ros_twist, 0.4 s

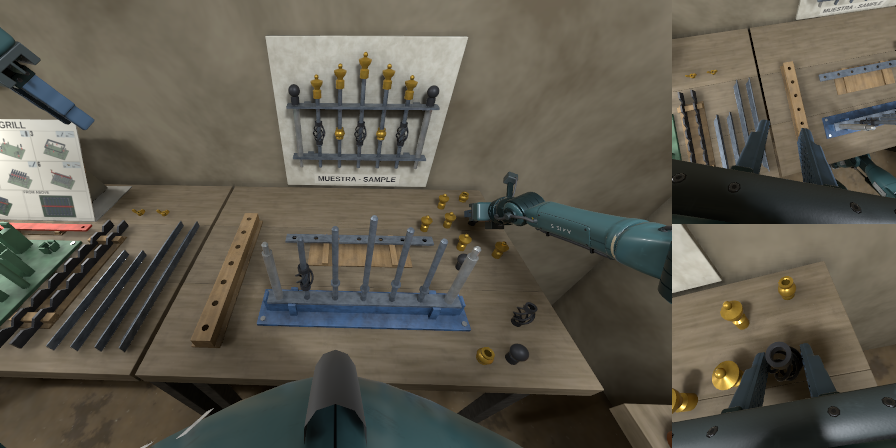R 698 -417 53, 72 -3 -69, -3 -100 1, 37. L 488 375 422, 39 -19 -90, -44 -90 0, 33. Base. Head 0 43. Camera 112 0 565, 73 0 -69, 0 -100 0

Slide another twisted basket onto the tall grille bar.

right_twist: {linear: {x: -0.111, y: 0.075, z: 0.151}, angular: {x: 0.02, y: 0.00, z: 0.03}}
right_gripper: {position: 0.000}
left_twist: {linear: {x: 0.000, y: 0.000, z: 0.000}, angular: {x: 0.00, y: 0.00, z: 0.00}}
left_gripper: {position: 0.033}
cmd_vel: {linear: {x: 0.000, y: 0.000}, angular: {z: 0.000}}
head: {pan: 0.00, tilt: 0.00}
